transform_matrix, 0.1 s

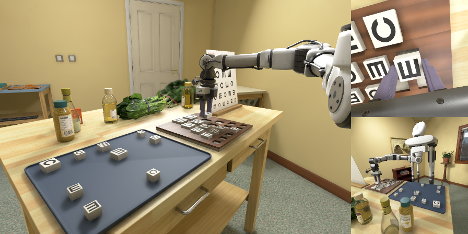R 740 -302 56, 0 0 -100, 0 -100 0, 43. Base. Camera 284 430 288, 63 -72 -29, -75 -66 1
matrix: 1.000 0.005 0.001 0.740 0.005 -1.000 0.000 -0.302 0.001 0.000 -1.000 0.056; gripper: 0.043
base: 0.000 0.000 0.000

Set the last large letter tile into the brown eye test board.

matrix: 1.000 0.007 0.001 0.741 0.007 -1.000 0.002 -0.303 0.001 -0.002 -1.000 0.055; gripper: 0.033
